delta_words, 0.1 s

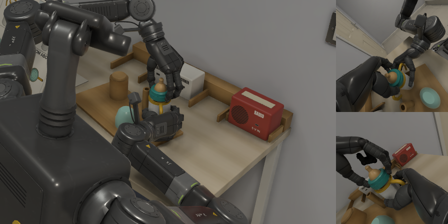R 41 882 1258, -13 31 94, 99 0 14, 51, tips 15 13 124, 21 78 126, 4 80 125, -13 80 121, -27 75 109. L 41 815 1257, -1 100 1, -72 -1 70, 51, tips 14 -13 124, 24 -80 125, 5 -79 125, -11 -43 56, -22 -41 51. Base. Camera 957, 4 57 82, 100 -7 0

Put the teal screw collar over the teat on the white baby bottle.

R right 1 tipaway 0 close 15t502529494i499485498m501488497r500497500l500500500 L right 0 tipnear 1 cw 22 close 15t501477496i499512498m501511497r501500500l501501500 B500500500
